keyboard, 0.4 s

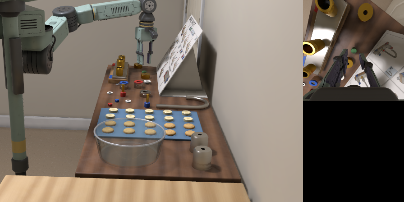R -7 489 1968, 0 100 -1, 86 1 50, 32. Base. Camera 558, 2 33 94, 100 -5 0

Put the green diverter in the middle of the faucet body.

> d1 f3 e1
